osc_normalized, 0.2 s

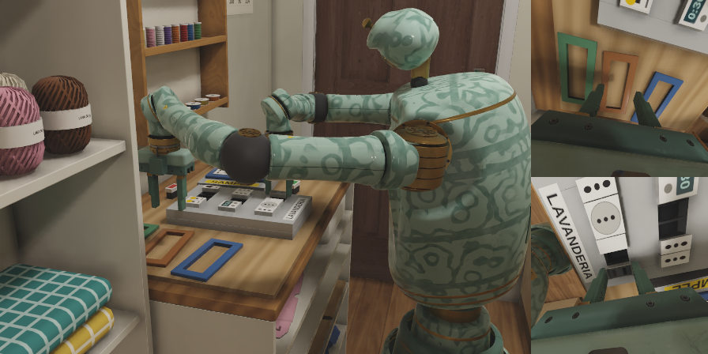R 440 -6 73, 0 0 -100, 100 0 0, 43. L 618 239 107, 0 0 -100, -100 0 0, 53. Base. Camera 73 1246 532, 29 -91 -31, -95 -30 0

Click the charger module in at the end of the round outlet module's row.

[-0.005, -0.004, -0.057, 0.000, 0.000, 0.000, 0.40, 0.000, 0.000, 0.000, 0.000, 0.000, 0.000, 0.04, 0.000, 0.000, 0.000]
